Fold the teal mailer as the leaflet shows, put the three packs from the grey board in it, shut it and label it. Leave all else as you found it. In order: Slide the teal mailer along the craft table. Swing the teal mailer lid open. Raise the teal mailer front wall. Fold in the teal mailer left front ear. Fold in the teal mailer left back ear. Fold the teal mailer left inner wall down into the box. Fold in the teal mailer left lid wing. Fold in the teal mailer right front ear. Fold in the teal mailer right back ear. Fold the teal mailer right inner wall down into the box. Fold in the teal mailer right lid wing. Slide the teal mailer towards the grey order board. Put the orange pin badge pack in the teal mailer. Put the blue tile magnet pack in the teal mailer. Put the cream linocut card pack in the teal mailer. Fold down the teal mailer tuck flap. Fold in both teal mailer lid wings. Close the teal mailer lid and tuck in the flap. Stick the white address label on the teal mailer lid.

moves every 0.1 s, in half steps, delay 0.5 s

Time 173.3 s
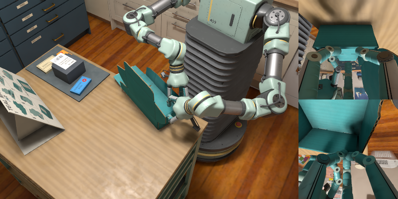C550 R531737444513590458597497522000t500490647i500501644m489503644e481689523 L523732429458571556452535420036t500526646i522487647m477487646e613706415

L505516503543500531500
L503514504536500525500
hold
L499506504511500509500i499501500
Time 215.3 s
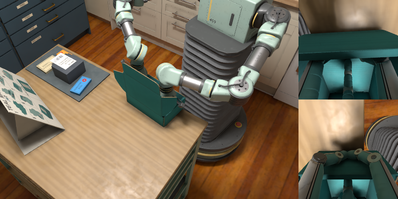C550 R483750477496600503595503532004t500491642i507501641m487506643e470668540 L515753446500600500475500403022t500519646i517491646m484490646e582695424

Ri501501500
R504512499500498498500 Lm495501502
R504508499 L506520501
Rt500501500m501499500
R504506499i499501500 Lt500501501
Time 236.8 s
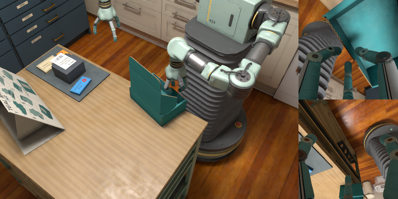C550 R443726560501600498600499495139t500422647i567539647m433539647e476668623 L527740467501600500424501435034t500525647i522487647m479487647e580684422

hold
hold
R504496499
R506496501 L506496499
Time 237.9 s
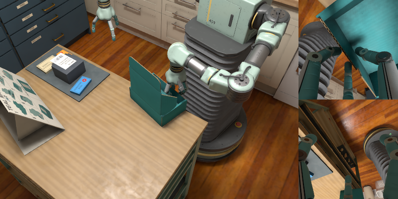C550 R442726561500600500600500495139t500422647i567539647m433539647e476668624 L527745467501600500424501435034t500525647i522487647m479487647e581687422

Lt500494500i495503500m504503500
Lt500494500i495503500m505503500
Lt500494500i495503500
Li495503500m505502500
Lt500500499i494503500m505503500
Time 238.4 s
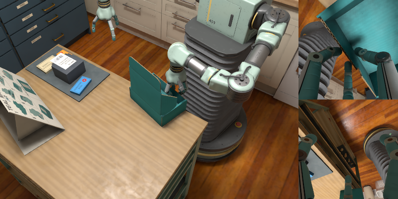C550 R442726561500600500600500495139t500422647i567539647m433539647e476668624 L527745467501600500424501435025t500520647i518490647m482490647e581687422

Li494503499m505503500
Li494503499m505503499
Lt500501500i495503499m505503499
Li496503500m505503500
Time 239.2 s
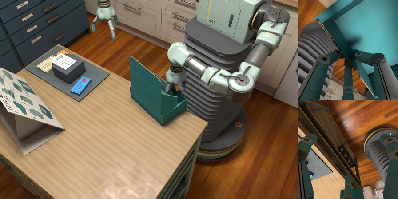C550 R442726561500600500600500495139t500422647i567539647m433539647e476668624 L527745467501600500424501435006t500515646i507496647m491495647e581687422

Lt500492497i486507492m514507492
Lt500482489i474514479m526514479
Lt500472480i463521462m537520463
hold
Lm536519464
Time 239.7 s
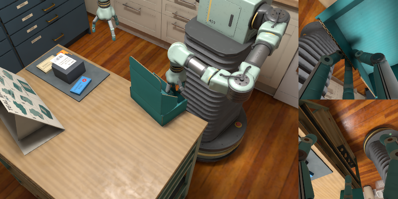C550 R442726561500600500600500495139t500422647i567539647m433539647e476668624 L527745467501600500424501435001t500513645i505498646m494498646e581687422

hold
hold
L504496499
hold
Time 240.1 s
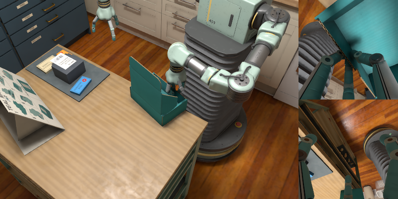C550 R442726561500600500600500495139t500422647i567539647m433539647e476668624 L527745467501600500424501435000t500511645i504499646m495499646e581687422

L506496497500498500500
L509496495500494500500
L513496490500492502500
L515496490498490502500
L515496488498490502500
L515496490498490502500
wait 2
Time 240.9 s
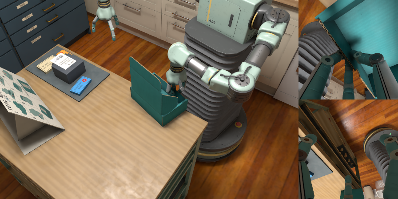C550 R442726561500600500600500495139t500422647i567539647m433539647e476668624 L528744466501600500426501433000t500511645i504499646m495498646e582687422

hold
L504498499500500500500
hold
hold
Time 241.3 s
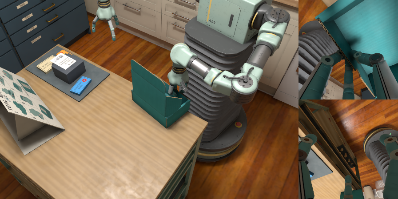C550 R442726561500600500600500495139t500422647i567539647m433539647e476668624 L530744465500600500429500430000t500511645i504499646m495498646e584688420

B501498501
B505491504
R502498500 B510480508
B516468512
L492498503 B521457517
B526449520
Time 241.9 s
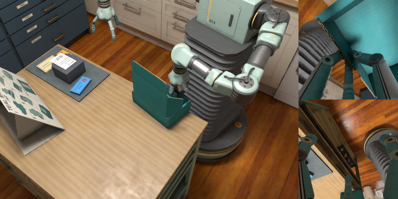C550 R442726561500600500600500495139t500422647i567539647m433539647e476668624 L530744465500600500429500429000t500511645i504499646m495498646e585688420

B529443523
B531440524
B532439525
B531441524
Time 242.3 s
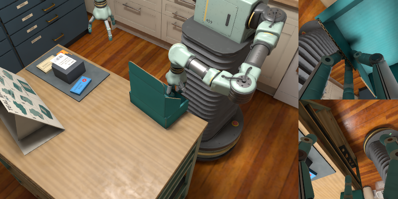C550 R433726560499600500600501498139t500422647i567539647m433539647e461668623 L523744466500600500431500428000t500511645i504499646m495498646e576688424

B529445522
B525452519
B520460516
B515470512
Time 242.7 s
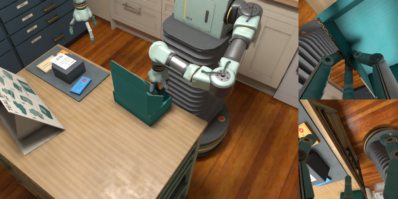C550 R406727558500600500600500505139t500422647i567539647m433539647e431668622 L503744469500600500436500423000t500511645i504499646m495499646e559688431

B509481508
hold
hold
hold
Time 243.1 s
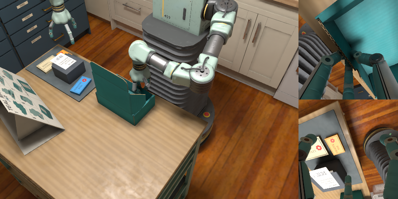C550 R382727553500600500599500510139t500422647i567539647m433539647e405668619 L484744470501600500440500420000t500511645i504499646m495498646e544688435

hold
hold
hold
hold
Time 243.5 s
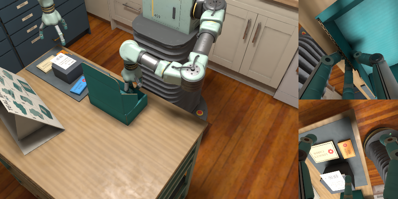C550 R375727551500600500599500512139t500422647i567539647m433539647e399668619 L479744471500600500442500418000t500511645i504499646m495498646e541688436

hold
hold
hold
hold
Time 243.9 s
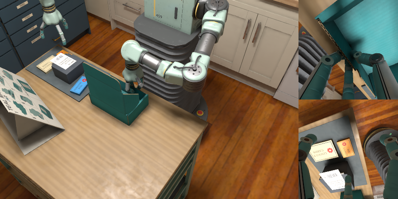C550 R376727551500600500599500512139t500422647i567539647m433539647e399668618 L479744471500600500442500418000t500511645i504499646m495499646e540688436

hold
Rt500505500i494496500m499501500
Rt500520504i480488504
Rt500520504i480488504
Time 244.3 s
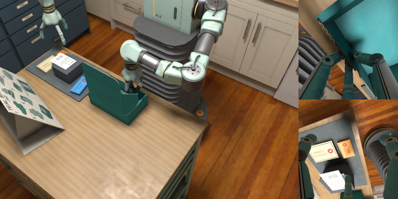C550 R376726551500600500599500512139t500422647i567539647m433539647e399668618 L479744471500600500442500418000t500511645i504499646m495498646e540688436

Rt500519502i480488502
Rt500511500i480489500
Rt500508499i480489498
Rt500508498i481489497
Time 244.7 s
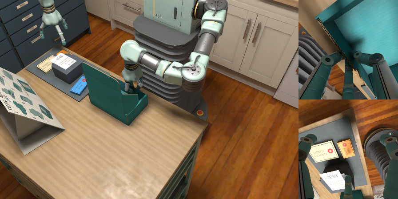C550 R376727551500600500599500512135t500425647i564537647m432539646e399668618 L479744471500600500442500418000t500511645i504499646m495499646e540688436

Rt500508498i485491497
Rt500508497
hold
Rt500503499
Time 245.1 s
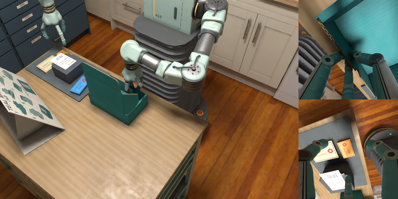C550 R376726551500600500599500512102t500447650i539523650m432540646e399668618 L479744471500600500442500418000t500511645i504499646m495498646e540688436

hold
hold
R515528490 Lt500486492i479511485m521511485
R524562483 Lt500501500i499500500m501500500
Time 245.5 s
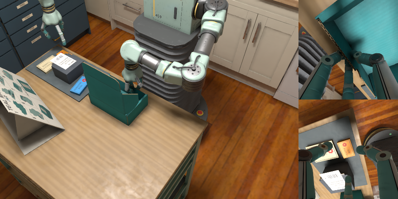C550 R376726551500600500599500512082t500457647i523513647m432540646e399668618 L479744471500600500442500418000t500511645i504499646m495498646e540688436

R526596482 Lt500502500i501499500m499499500
R517606490500502500500 Lt500502500i502499500m498499500
R508594497 Lt500502499i503499499m497499499
R504574501 L502492502t500507500i509495499m491494499
R504556501 L504472501t500518501i517490500m484490500
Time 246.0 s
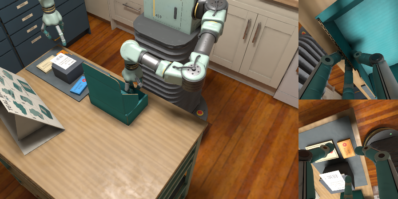C550 R377730550500600500599500512081t500459647i522512647m432540646e399669618 L479744471500600500442500418000t500512645i505498647m494498647e540688436

R504544501 L504452501t500517501i518489500m483489500
R504530499 L504454499t500510500
Lt500501500
R502504502
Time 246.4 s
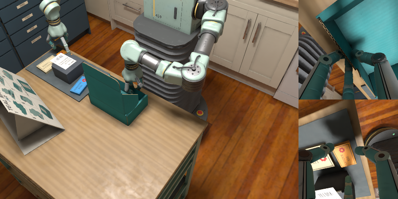C550 R379746549500600500599500512080t500459647i522512647m432540646e398672615 L479744471500600500442500418008t500516645i509496647m491496646e540687436

hold
Li500499500
hold
Rt500507502i496498501m505497502
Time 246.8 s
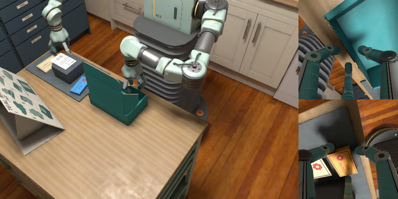C550 R379752549500600500599500512080t500459647i522512647m432540646e397674615 L479738471500600500442500418044t500532646i525486647m475486646e540683436

hold
R502496500t500508501m505497501
Rt500510499i496497500
Rt500511499i496497501m502499500
Rt500509499i496497500m503498500
Rt500506499
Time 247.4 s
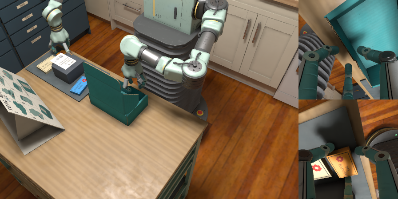C550 R379752549500600500599500512075t500462648i520512648m435538648e397674615 L479738471500600500442500418044t500530646i526485647m474485646e540683436

Rt500504499i495498500m503498500
Rt500506499m504497500
Rt500507499
Rm505496501
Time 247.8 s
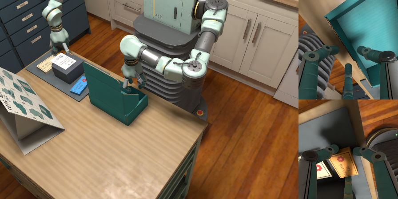C550 R379752549500600500599500511064t500472648i517509648m438536648e397674615 L479738471500600500442500418044t500530646i526485647m474485646e540683436

hold
hold
R502480500 L508472497500496502500
R502456500 L519450489503490504500
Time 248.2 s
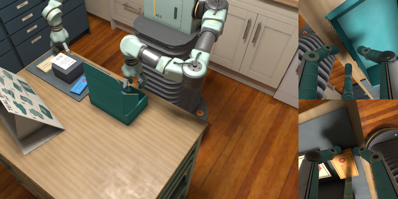C550 R379751549500600500599500512061t500475648i516509649m438536647e397674615 L479738471500600500442500418044t500530646i526485647m474485646e540683436

R502420500 L547434471503474508500
R504394499 L577438455506458511500
R506376499 L599444442506446515500
R506378499 L605450439508444515500
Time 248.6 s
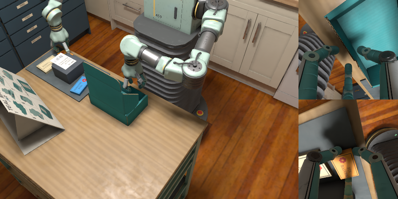C550 R379751549500600500599500512060t500476648i515509649m438537647e397674615 L479737471500600500442500418044t500530646i526485647m474485646e540683436

R504410501 L579464455506458511500
R502448502
hold
hold
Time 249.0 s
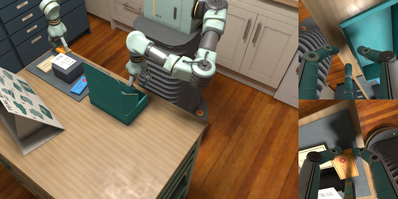C550 R379738549500600500599500512060t500476648i515509650m438537647e398671617 L488728465495600502458499409044t500530646i526485647m474485646e553680432

L502498500
hold
R527496488e496492486 L523490489502490502500
R564496465e490490471 L553476471507472507500
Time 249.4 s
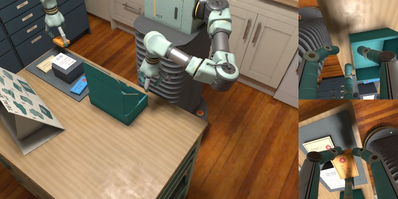C550 R379727549500600500599500512060t500476648i515509650m438537647e398669617 L497724459489599503475500403044t500530646i526485647m474485646e566680430

R601496444e486484456 L582462450512456511500
R626496430 L603454438514446514500
R635496427 L610452433514442514500
R635498427 L610450435516440514500
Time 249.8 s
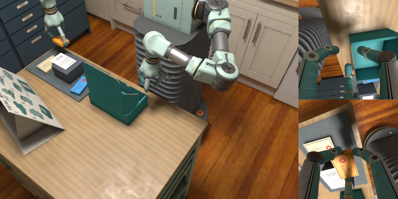C550 R379727549500600500599500512060t500476648i515509650m438537647e398668617 L497724459489599503476500403044t500530646i526485647m474485646e567680430

R636498429 L591456445514450512500
R633498427 L560470466509468509500
R633498427e487490375 L528486484505484503500
R633498427e494488364
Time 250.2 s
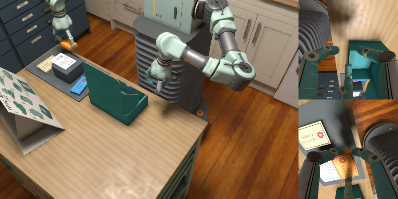C550 R396727539499600500599501512060t500476648i515509650m438537647e396666609 L511718450482598506501506400044t500530646i526485647m474485646e587680431

R633498427
R635498427
R635498427
R633498425
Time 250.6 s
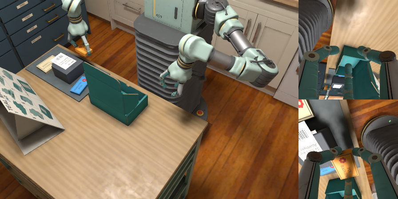C550 R417727527499600500599501512060t500476648i515509650m438537647e393665593 L522712443475597507523513403044t500530646i526485647m474485646e602680435

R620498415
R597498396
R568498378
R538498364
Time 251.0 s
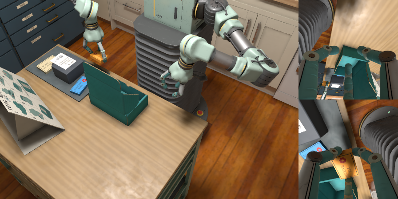C550 R438727515499600500599501512060t500476648i515509650m438537647e394663569 L522712443475597507524513404044t500530646i526485647m474485646e602680435

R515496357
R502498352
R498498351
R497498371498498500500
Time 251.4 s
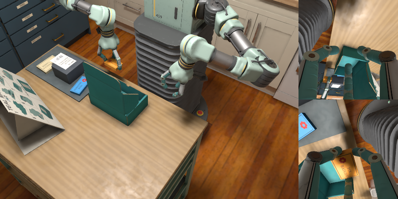C550 R455727497500600500599500512059t500476648i514509649m438537647e401664545 L522712443475597507524513404044t500530646i526485647m474485646e602680435

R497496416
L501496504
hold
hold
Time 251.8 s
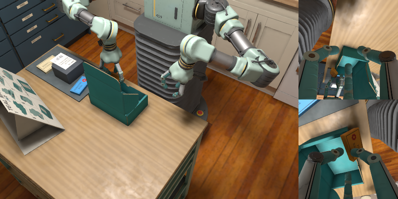C550 R456727476500600501599500511050t500480647i512507648m443533648e411664529 L522712443475597507523513404044t500530646i526485647m474485646e602680435

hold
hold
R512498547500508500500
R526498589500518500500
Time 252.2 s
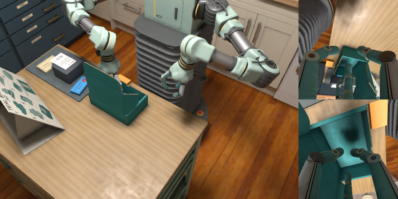C550 R456727465500600501599500512050t500480647i512507648m443533648e416663523 L522712443475597507523513404044t500530646i526485647m474485646e602680435

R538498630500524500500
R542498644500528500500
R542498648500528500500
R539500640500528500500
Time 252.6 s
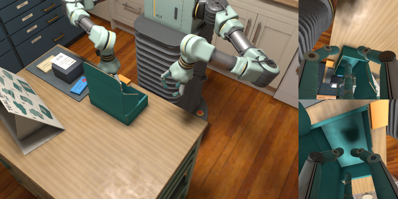C550 R456727466500600500599500512050t500480647i512507648m443533648e416663523 L522712443475597507523513404044t500530646i526485647m474485646e602680435

R528500603500520498500
hold
hold
R501498508502502500500
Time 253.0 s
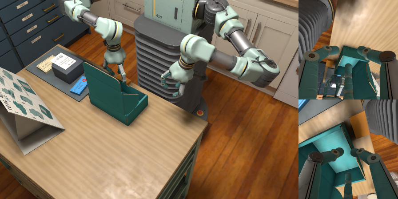C550 R462727486499600500600500498050t500480647i512507648m443533648e409665532 L522712443475597507523513404044t500530646i526485647m474485646e602680435

hold
hold
hold
hold
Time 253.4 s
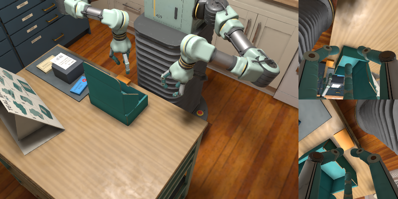C550 R466727499500600499599500489050t500480647i512507648m443533648e406667536 L522712443475597507524513404044t500530646i526485647m474485646e602680435

hold
R499498504
hold
hold
hold
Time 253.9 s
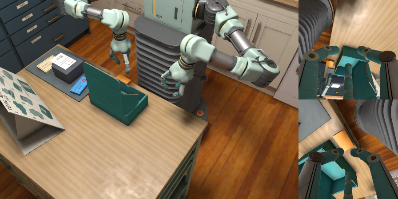C550 R466727499500600500599500489050t500480647i512507648m443533648e406667536 L522712443475597507523513404044t500530646i526485647m474485646e602680435

Rt500493500i504502500m501500499
Rt500491501
Rt500487503i504502500m501500499
Rt500486502i504502499m502499499
Rt500487501i504502499m503499499
Rt500489500i504502499
Rt500488500i504502499
Rt500488500i503502499
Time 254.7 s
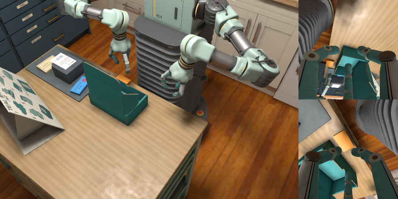C550 R466727499500600500599500489059t500470649i515509648m444532647e406667536 L522712443475597507523513404044t500530646i526485647m474485646e602680435

Rt500489499
Rt500490498
Rt500490498
Rt500492498
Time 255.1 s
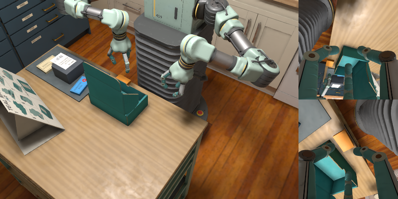C550 R466727499500600500599500489070t500455649i519511647m447531646e406667536 L522712443475597507523513404044t500530646i526485647m474485646e602680435

Rt500495499
hold
R500520502
R498556502
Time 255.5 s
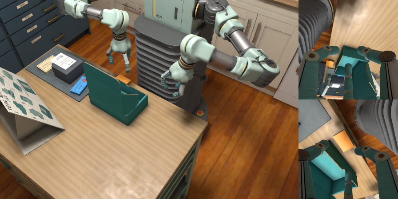C550 R466727499500600500599500489079t500443647i521512646m447531646e406667536 L522712443475597507523513404044t500530646i526485647m474485646e602680435

R498592502500502500500
R498612500
R498608502
R500588502
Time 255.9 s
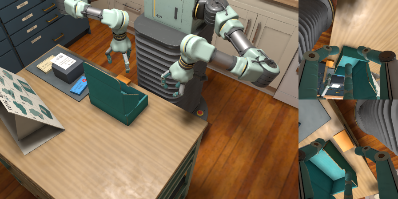C550 R466727499500600500599500489082t500439646i521512646m447531646e406668536 L522712443475597507523513404044t500530646i526485647m474485646e602680435

R500566502
R500552502
R500538502
hold
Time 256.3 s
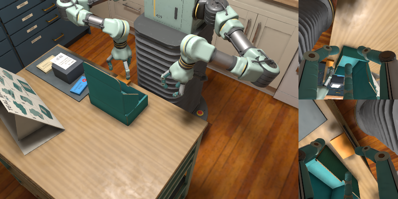C550 R465743499500600500599500488082t500439646i521512646m447531646e406678535 L522712443475597507524513404044t500530646i526485647m474485646e602680435

hold
hold
hold
Rt500514500i494496501m509494500
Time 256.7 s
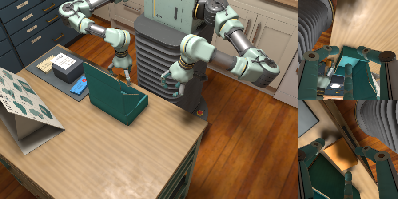C550 R465753499500600500599500488082t500439646i521512646m447531646e407685536 L522712443475597507523513404044t500530646i526485647m474485646e602680435

Rt500521500m513492500
Rt500520500m513492500
Rt500512500i493496500m511493500
Rt500515498i494497499m512491499
Rt500519497i494497499
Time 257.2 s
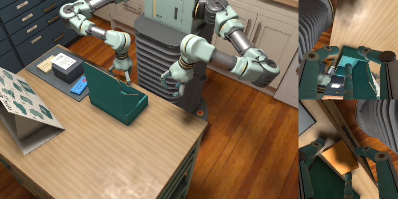C550 R465754499500600500599500488079t500441647i520512647m448530646e407686536 L522712443475597507523513404044t500530646i526485647m474485646e602680435

Rt500521496i491495497
Rt500522495i491494497
Rt500522494i490491495
Rt500522494i491491495m512488499
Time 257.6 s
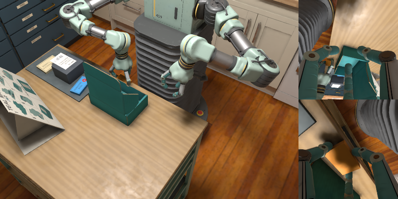C550 R465754499500600500599500488060t500456647i514509648m456529647e407686536 L522712443475597507523513404044t500530646i526485647m474485646e602680435

R500500502
hold
hold
hold
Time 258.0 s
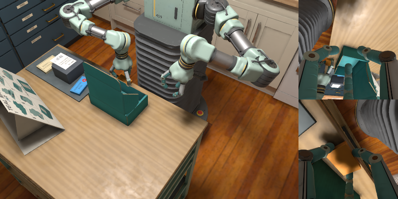C550 R465754499500600500599500488059t500459647i513511649m454531646e407686536 L522712443475597507523513404044t500530646i526485647m474485646e602680435

R498474502
R498448502
R498412502
R501388504
